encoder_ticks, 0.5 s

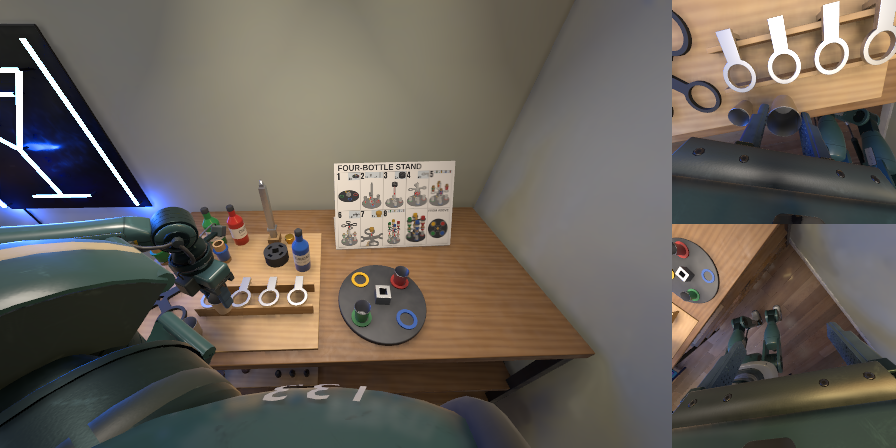R joints -6 126 39 117 -45 96 -136, 309 -278 460, 0 0 -100, 0 -100 0, 110. L joints 85 113 -108 136 -104 73 -148, 214 415 137, 1 -2 -100, 12 -99 2, 41. Torso joints 438. Base. Head 30 40. Camera 102 42 595, 66 38 -64, 50 -87 0
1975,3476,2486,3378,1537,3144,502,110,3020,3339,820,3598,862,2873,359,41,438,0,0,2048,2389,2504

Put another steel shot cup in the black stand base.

1976,3476,2486,3378,1537,3144,501,110,3021,2984,865,3502,896,2902,615,35,438,0,0,2048,2388,2504
